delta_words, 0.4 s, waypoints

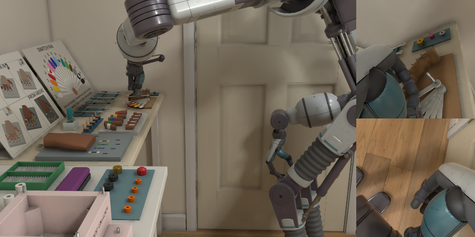R 483 758 1663, 58 77 -25, -72 63 29, 37, tips 21 29 153, 30 87 155, 6 87 154. L -189 387 1671, -4 100 4, 34 5 -94, 0, tips 24 -46 133, 27 -69 135, 9 -54 86. Base. Camera 1204, -1 28 96, 100 2 0

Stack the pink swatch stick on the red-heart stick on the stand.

R right 0 close 1t500500500i500500499m500500500 L down 11 away 1 tipaway 1 open 1t500499499i500501500m500500500 B500500500
